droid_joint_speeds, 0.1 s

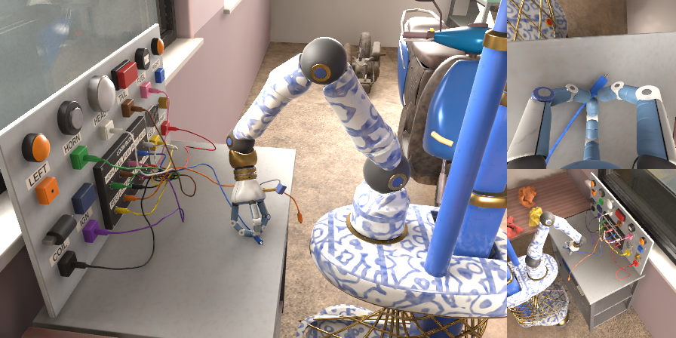R joints -22 28 -33 124 47 63 -97, 378 82 4, -21 48 -85, 63 73 26, 8, tips 0 -10 131, 16 10 130, -6 5 133. Torso joints 421. Base. Camera 264 972 742, 11 -85 -51, -99 -13 1

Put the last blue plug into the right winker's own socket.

[-0.03, -0.12, -0.04, 0.01, -0.09, 0.05, 0.09, 1.00, 0.000, 0.000, 0.000, 0.000, 0.000, 0.000, 0.000, 0.000, 0.000, 0.001, 0.000, 0.000, 0.00]
